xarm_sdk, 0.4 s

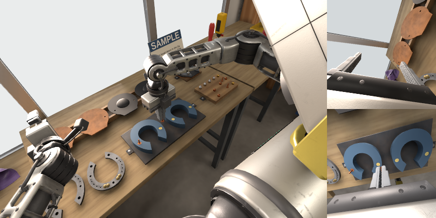R 446 33 94, 0 -1 -100, 12 -99 1, 4. L 514 372 199, 93 11 -34, -34 -4 -94, 110. Base. Camera 62 246 582, 60 -35 -72, -56 -83 -6
right.set_servo_cartesian([446.3, 32.8, 94.1, 179.7, 0.2, 6.8])
right.set_gripper_position(27)
left.set_servo_cartesian([514.5, 372.4, 198.6, -110.0, -0.1, -83.0])
left.set_gripper_position(850)
base.move(0.0, 0.0, 0.0)

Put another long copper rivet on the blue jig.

right.set_servo_cartesian([445.9, 45.4, 81.1, 179.9, 0.0, 6.8])
right.set_gripper_position(0)
left.set_servo_cartesian([514.4, 372.0, 198.5, -110.0, -0.2, -83.1])
base.move(-0.1, 0.0, 0.0)
